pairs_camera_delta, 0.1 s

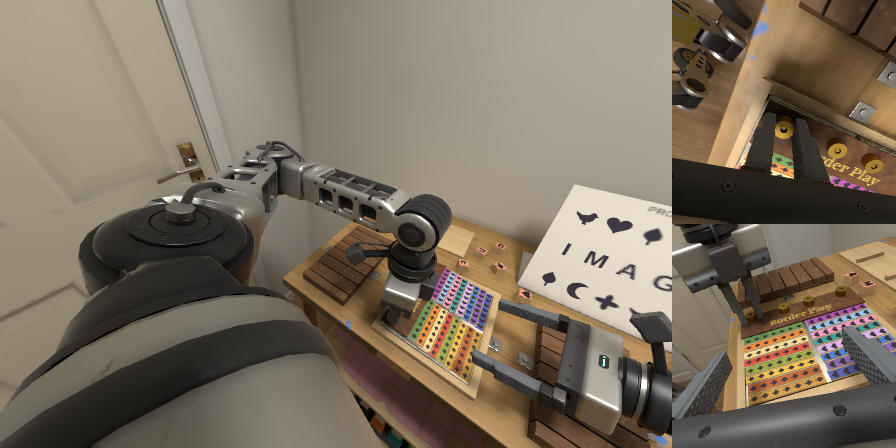R 251 167 351, -65 -15 74, 72 -43 55, 110. L 112 163 422, 0 79 61, 44 -55 71, 18. Base. Head 57 38. Camera 434, 0 -79 -62

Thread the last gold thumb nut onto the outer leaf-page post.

R: position x=+0 y=+0 z=+0 | L: position x=+1 y=+2 z=+1 grip=+15 | base forward=+0 left=+0 turn_left=+0.0
